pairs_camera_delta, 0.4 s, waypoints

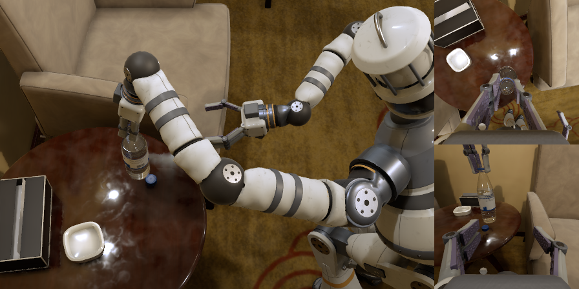R -22 -51 1361, -98 13 15, -3 -85 53, 100. L -199 -40 1217, -23 47 85, 28 -81 52, 25. Camera 1831, 3 -53 -85

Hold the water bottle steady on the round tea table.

R: position x=+0 y=-1 z=+0 rotation rx=+0.0 ry=+0.3 rz=-0.2 | L: position x=+70 y=-41 z=+28 rotation rx=-0.4 ry=+0.8 rz=-0.3 grip=-12
